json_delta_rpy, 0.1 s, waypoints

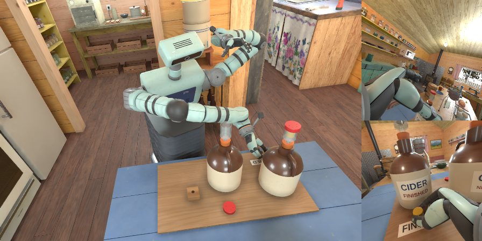R 660 167 39, 64 48 -60, 60 -80 0, 8, tips 13 25 104, 13 55 105, 5 36 59. L 398 179 395, 73 -64 -25, -69 -66 -29, 81, tips 13 10 103, 18 -89 104, 3 -89 105. Camera 1067 -333 693, -75 27 -60, 41 91 -10

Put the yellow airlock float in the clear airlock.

{"right": {"position": {"x": -3.0, "y": -1.2, "z": 27.6}, "rotation": {"roll": 0.0, "pitch": 0.0, "yaw": -0.1}, "grip": 0.00, "thumb": {"thumb_x": 0.9, "thumb_y": 9.4, "thumb_z": -2.8}, "index": {"index_x": 1.2, "index_y": -8.5, "index_z": -2.3}, "middle": {"middle_x": 0.0, "middle_y": 0.0, "middle_z": -2.7}}, "left": {"position": {"x": 0.4, "y": 0.4, "z": -0.1}, "rotation": {"roll": 0.0, "pitch": 0.1, "yaw": 0.0}}}
